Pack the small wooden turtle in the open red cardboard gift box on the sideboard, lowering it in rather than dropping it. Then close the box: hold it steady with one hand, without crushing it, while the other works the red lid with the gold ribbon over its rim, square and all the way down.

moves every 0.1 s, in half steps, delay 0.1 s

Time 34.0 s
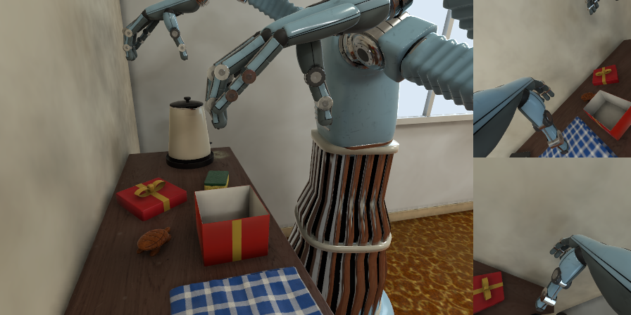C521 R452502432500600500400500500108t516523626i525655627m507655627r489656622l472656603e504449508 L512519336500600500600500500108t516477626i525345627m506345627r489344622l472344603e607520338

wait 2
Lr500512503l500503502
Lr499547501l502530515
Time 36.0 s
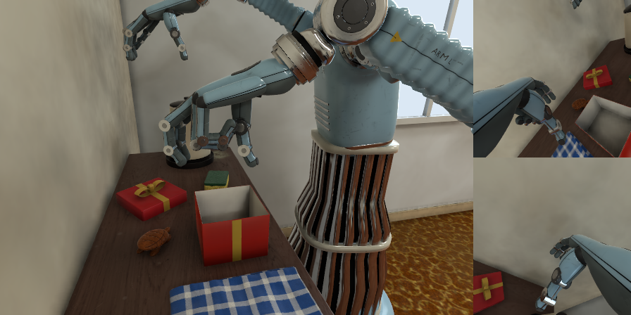C521 R452502432500600500400500500108t516523626i525655627m507655627r489656622l472656603e504449508 L489540348501600500598499482089t516464627i526359628m507359627r491437572l480439562e593524335

L423570540498516502500t500499500i500500499m500500499r500499500l500500501
L426570542500516502500t500497500i500503500m500503500r500500499l501500500
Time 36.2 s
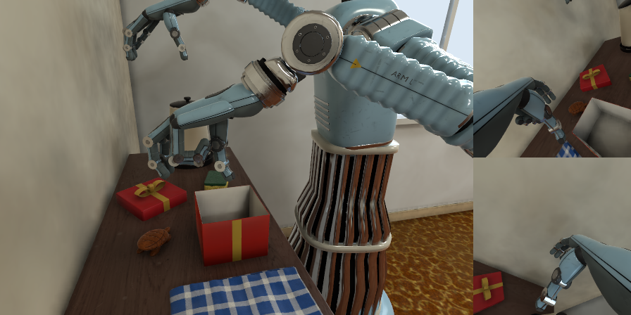C521 R452502432500600500400500500108t516523626i525655627m507655627r489656622l472656603e504449508 L483546351501600500598499478084t516462627i526361628m507362627r491437571l479439562e590525335

L427572540500518502500t500501500i500498500m500498500r500500501l501500501
L431576537500518502500m500498500
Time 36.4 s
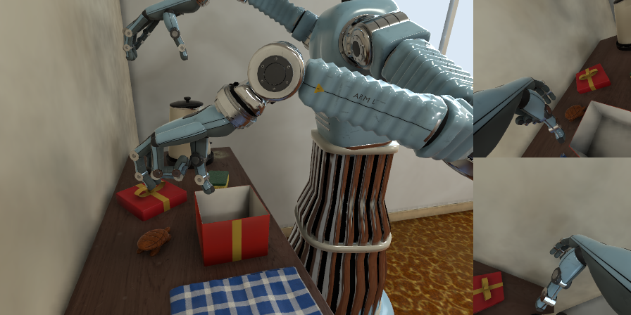C521 R452502432500600500400500500108t516523626i525655627m507655627r489656622l472656603e504449508 L473556357501600500595499470084t516461627i526361628m507361627r491437572l480439562e579528335

L439578534500516502500
L448578530500512502500
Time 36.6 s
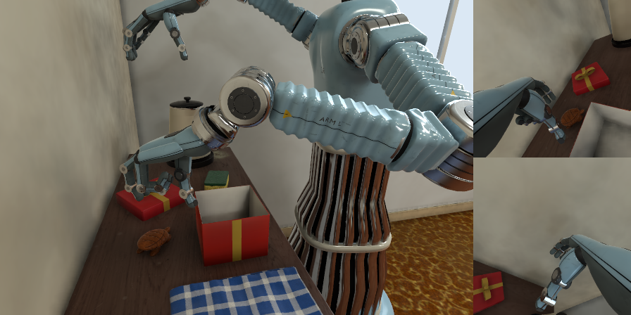C521 R452502432500600500400500500108t516523626i525655627m507655627r489656622l472656603e504449508 L467563360501600500594499465086t516463627i526360628m507360627r491437572l480439562e575530336

L463562522500508502500
L476542514500506502500
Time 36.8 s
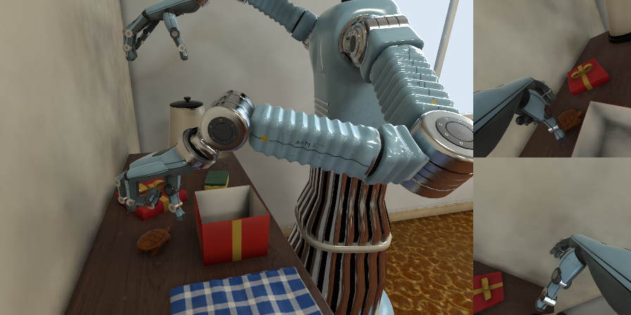C521 R452502432500600500400500500108t516523626i525655627m507655627r489656622l472656603e504449508 L462571363501600500592499461087t516463627i526359628m507359627r491437572l480439562e570534338

L489522508
hold
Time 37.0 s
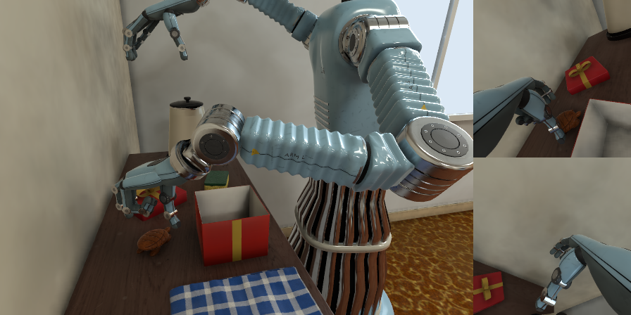C521 R452502432500600500400500500108t516523626i525655627m507655627r489656622l472656603e504449508 L460575364501600500591499459087t516463627i526359628m507359627r491437572l480439562e566537340

hold
hold
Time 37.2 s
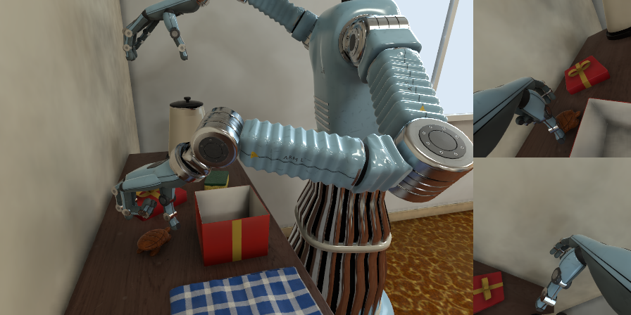C521 R452502432500600500400500500108t516523626i525655627m507655627r489656622l472656603e504449508 L460575364500600500591500460087t516463627i526359628m507359627r491437572l480439562e567537340

hold
L498516498500498500500i500505500m500505501
L498532498500496500500
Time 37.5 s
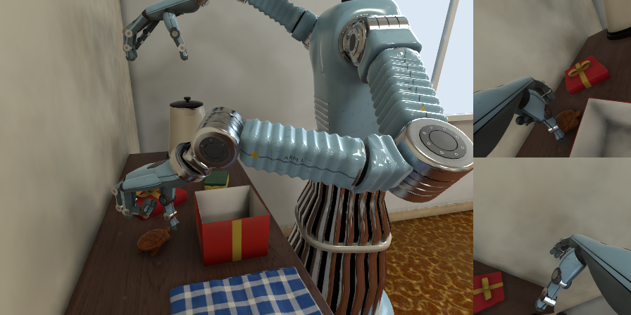C521 R452502432500600500400500500108t516523626i525655627m507655627r489656622l472656603e504449508 L460575364500600500592500460087t516463627i526360628m507359627r491437572l480439562e567537340

L498538500500496500500i500505500m500505500
L500534500500496500500i500505500m500504500
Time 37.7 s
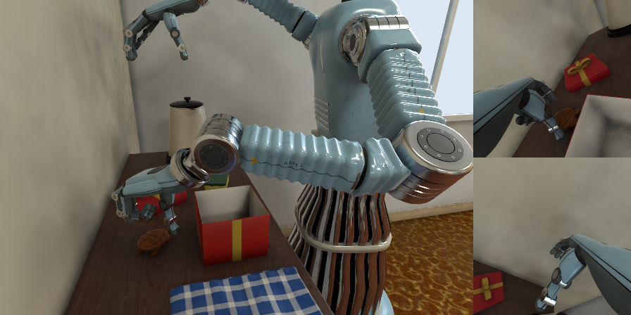C521 R452502432500600500400500500108t516523626i525655627m507655627r489656622l472656603e504449508 L460578364500600500592500461083t516463627i526363628m507363628r491437572l480439562e567538341

L500530500i500505500m500505500
L500526500i500505500m500505500
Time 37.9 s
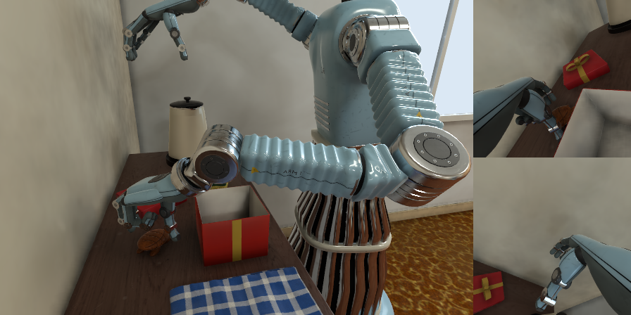C521 R452502432500600500400500500108t516523626i525655627m507655627r489656622l472656603e504449508 L459583364501600500593500462080t516463627i526367628m507366628r491437572l480439562e567541343

L500514502t500504499i500505500m500505500
Li500505500m500505500
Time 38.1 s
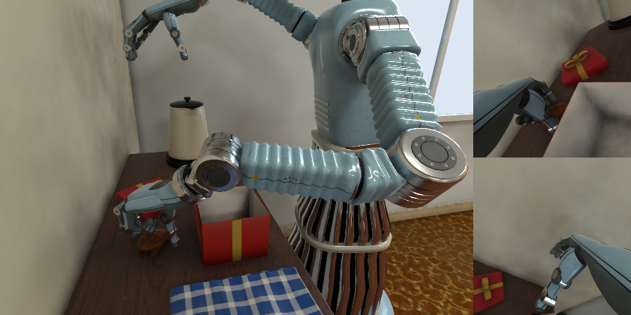C521 R452502432500600500400500500108t516523626i525655627m507655627r489656622l472656603e504449508 L459585363500600500593500463077t516463627i526369628m507369628r491437572l480439562e567541343

Li500505500m500505500
Li500505500m500505500
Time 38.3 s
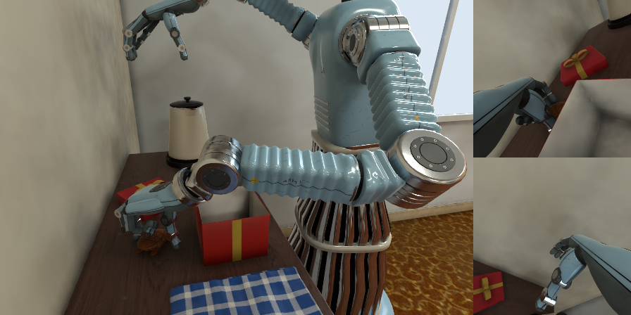C521 R452502432500600500400500500108t516523626i525655627m507655627r489656622l472656603e504449508 L459586364500600500593500463077t516466627i526373627m507373628r491437572l480439562e567542343

Li500505500m500505500
Li500505500m500505500
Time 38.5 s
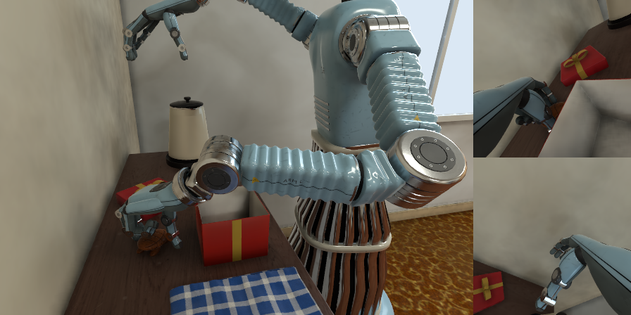C521 R452502432500600500400500500108t516523626i525655627m507655627r489656622l472656603e504449508 L459586364500600500593500463075t516467627i526376627m507375628r491437572l480439562e567542343

Li500505500m500505500
Li500505500m500505500
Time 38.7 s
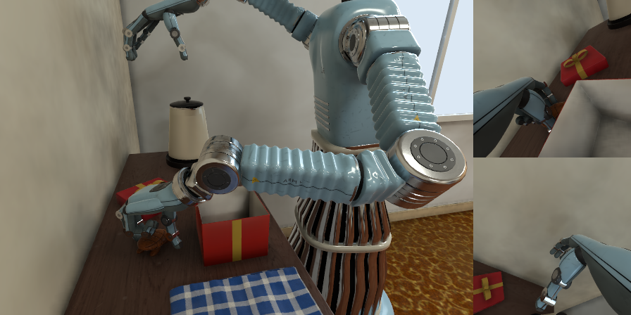C521 R452502433500600500400500500108t516523626i525655627m507655627r489656622l472656603e504449508 L459586364500600500593500463071t516467627i526380627m506379628r491437572l480439562e567542343

Li500505500m500505500
Li500505500m500505500
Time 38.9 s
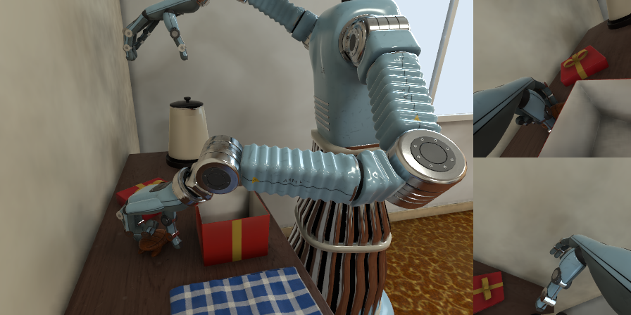C521 R452502432500600500400500500108t516523626i525655627m507655627r489656622l472656603e504449508 L459586364500600500593500463068t516467627i526382627m506381628r491437572l480439562e567542343

Li500505500m500505500
Li500505500m500505500
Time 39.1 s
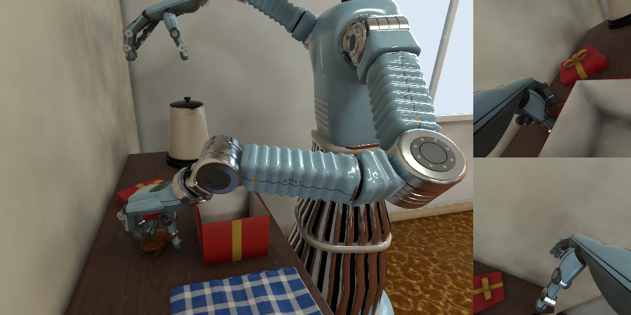C521 R452502433500600500400500500108t516523626i525655627m507655627r489656622l472656603e504449508 L459586364500600500593500463065t516467627i526386627m506385628r491437572l480439562e567542343

Li500505500m500505500
Li500505500m500505500
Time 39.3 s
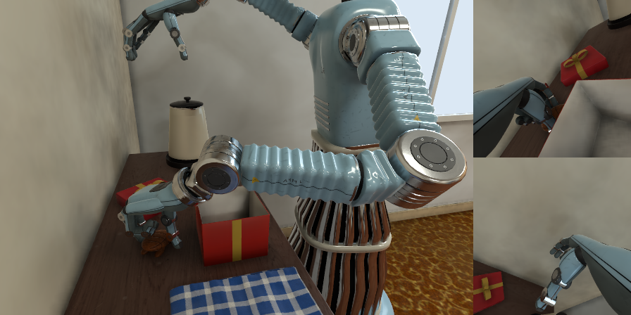C521 R452502432500600500400500500108t516523626i525655627m507655627r489656622l472656603e504449508 L459586364500600500593500463062t516467627i526389628m506387628r491437572l480439562e567542343

Li500505500m500505500
Li500505500m500505500
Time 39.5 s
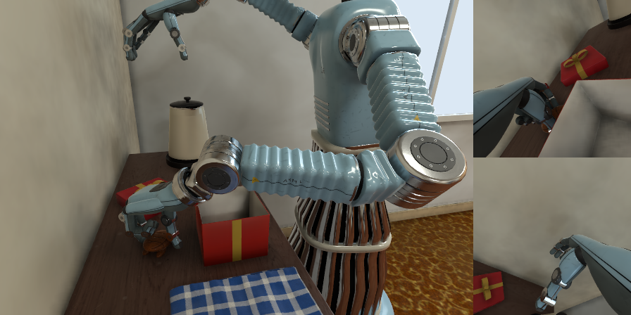C521 R452502432500600500400500500108t516523626i525655627m507655627r489656622l472656603e504449508 L459586364500600500593500463059t516467627i526392628m506390628r491437572l480439562e567542343

Li500505500m500505500
Li500505500m500505500
